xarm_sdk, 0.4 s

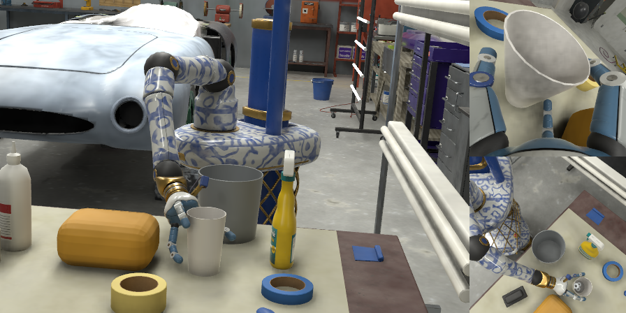R 544 548 817, 30 89 -35, 95 -32 1, 123, tips 0 -90 144, 51 29 147, -52 30 147. Camera 1453 1730 1380, -63 -74 -24, -77 64 6
arm.set_servo_cartesian([544.0, 548.3, 817.2, 178.9, -69.2, 72.4])
arm.set_gripper_position(735)
arm.move_thumb(0.0, -89.7, 143.5)
arm.move_index(50.7, 29.1, 146.7)
arm.move_middle(-52.1, 29.8, 146.7)

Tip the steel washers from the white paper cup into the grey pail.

arm.set_servo_cartesian([544.6, 551.7, 813.1, 178.7, -69.3, 72.5])
arm.set_gripper_position(714)
arm.move_thumb(0.0, -89.4, 143.6)
arm.move_index(46.1, 26.5, 146.7)
arm.move_middle(-47.5, 27.2, 146.7)
